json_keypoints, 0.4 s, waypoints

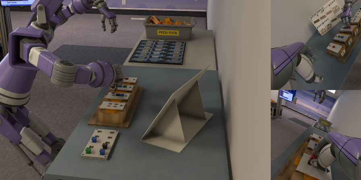R 447 -98 116, -13 34 -93, 27 91 30, 13, tips 15 33 124, 23 61 125, 6 61 125, -10 42 56. L 425 358 317, 0 0 -100, -77 64 0, 48, tips 15 -15 125, 24 -78 125, 6 -79 125, -10 -40 67. Base. Camera 441 -1828 843, 6 92 -39, 100 -7 0
{"right": {"points": [461.7, -139.6, 228.1, 442.1, -113.4, 111.5, 451.0, -83.5, 121.3], "thumb": [15.2, 32.8, 124.0], "index": [23.3, 60.6, 124.9], "middle": [6.5, 60.5, 124.7], "ring": [-10.0, 42.3, 56.3]}, "left": {"points": [425.0, 357.9, 437.0, 398.9, 379.9, 317.0, 451.3, 336.0, 317.0], "thumb": [14.6, -15.1, 124.7], "index": [23.7, -78.4, 125.3], "middle": [6.2, -78.6, 125.2], "ring": [-10.0, -40.1, 66.6]}, "base": [0.0, 0.0, 0.000]}

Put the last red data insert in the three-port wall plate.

{"right": {"points": [462.1, -142.1, 221.4, 443.8, -108.6, 107.2, 448.7, -90.3, 113.6], "thumb": [16.0, 43.2, 121.1], "index": [22.5, 55.6, 123.3], "middle": [6.1, 55.5, 122.5], "ring": [-9.9, 41.5, 56.9]}, "left": {"points": [425.2, 357.7, 436.9, 399.0, 379.7, 316.9, 451.4, 335.8, 316.9], "thumb": [14.5, -15.2, 124.7], "index": [23.8, -78.6, 125.2], "ring": [-10.0, -40.1, 66.7]}}
